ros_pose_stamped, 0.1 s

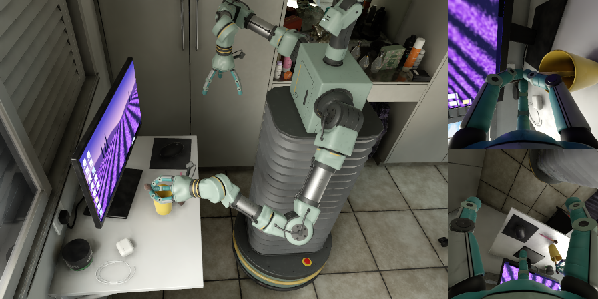R 380 -164 283, 0 0 -100, 0 100 0, 142, tips 0 -82 147, 71 41 147, -71 41 147. L 637 247 141, 88 -32 -36, -48 -58 -66, 4, tips 0 7 146, 7 -3 146, -13 -7 147. Camera 519 983 1037, -11 -71 -69, -99 9 6
right_pose: {position: {x: 0.3802, y: -0.1635, z: 0.2829}, orientation: {x: -0.001, y: -1.000, z: 0.000, w: 0.001}}
right_gripper: {position: 0.1421}
right_thumb: {thumb_x: 0.0000, thumb_y: -0.0818, thumb_z: 0.1467}
right_index: {index_x: 0.0707, index_y: 0.0408, index_z: 0.1467}
right_middle: {middle_x: -0.0707, middle_y: 0.0408, middle_z: 0.1467}
left_pose: {position: {x: 0.6372, y: 0.2472, z: 0.1411}, orientation: {x: -0.697, y: 0.441, z: -0.552, w: 0.122}}
left_gripper: {position: 0.0038}
left_thumb: {thumb_x: 0.0000, thumb_y: 0.0072, thumb_z: 0.1462}
left_index: {index_x: 0.0069, index_y: -0.0029, index_z: 0.1459}
left_middle: {middle_x: -0.0129, middle_y: -0.0075, middle_z: 0.1465}

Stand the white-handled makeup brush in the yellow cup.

right_pose: {position: {x: 0.3801, y: -0.1635, z: 0.2829}, orientation: {x: -0.001, y: -1.000, z: 0.000, w: 0.001}}
left_pose: {position: {x: 0.6351, y: 0.2463, z: 0.1338}, orientation: {x: -0.697, y: 0.441, z: -0.552, w: 0.122}}
left_gripper: {position: 0.0170}
left_thumb: {thumb_x: 0.0000, thumb_y: 0.0193, thumb_z: 0.1467}
left_index: {index_x: 0.0165, index_y: -0.0094, index_z: 0.1464}
left_middle: {middle_x: -0.0170, middle_y: -0.0100, middle_z: 0.1461}
